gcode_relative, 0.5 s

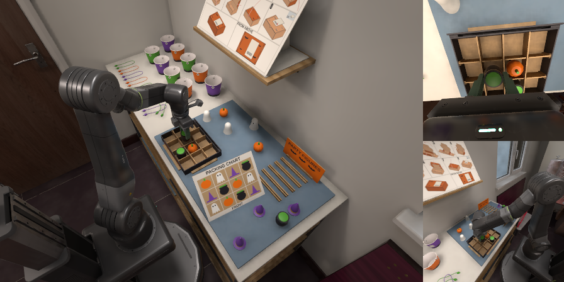R 430 221 90, 0 0 -100, 0 -100 0, 41. Base. Camera 184 -447 883, 31 55 -78, 84 -54 -4

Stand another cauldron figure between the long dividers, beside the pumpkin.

G91 G1 X-0.7 Y-0.3 Z-26.5 A0.0 B0.0 C0.0 S56.0
